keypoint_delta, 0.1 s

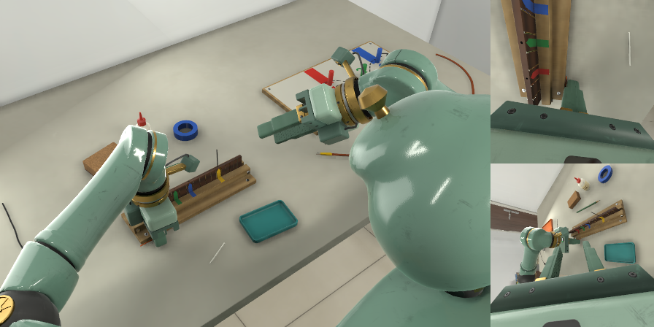R 48 516 591, -82 56 14, 54 67 50, 40. L -150 719 538, 2 100 1, 49 0 -87, 0. Camera 1491, 0 70 71, 100 -1 0

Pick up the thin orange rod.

R500500500 L499495499502500496497500504
